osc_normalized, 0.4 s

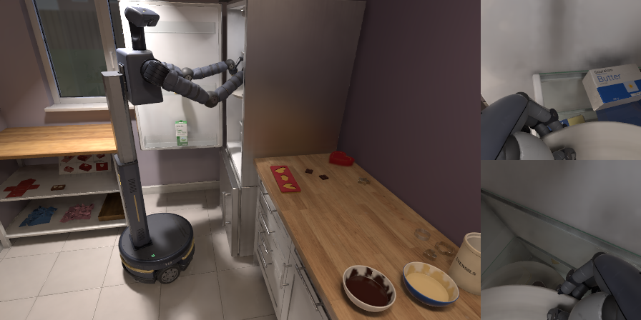R 775 -213 318, 65 29 -70, -1 -92 -39, 0, tips 17 40 123, 20 54 123, 4 50 117, -12 50 118, -25 51 105. L 830 133 318, 53 -48 -70, -27 -88 39, 0, tips 18 -40 123, 23 -52 123, 5 -50 117, -12 -50 118, -25 -50 106. Base. Camera -310 -1635 764, 47 76 -45, 85 -52 2

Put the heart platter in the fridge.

[0.087, -0.030, -0.051, 0.000, 0.000, 0.000, 1.00, 0.000, 0.000, 0.000, 0.000, 0.000, 0.000, 0.000, 0.000, 0.000, 0.000, 0.000, 0.000, 0.000, 0.000, 0.000, 0.087, -0.028, -0.050, 0.000, -0.003, -0.004, 0.99, 0.000, 0.000, 0.000, 0.000, 0.000, 0.000, 0.000, 0.000, 0.000, 0.000, 0.000, 0.000, 0.000, 0.000, 0.000, 0.000, 0.000, 0.000]
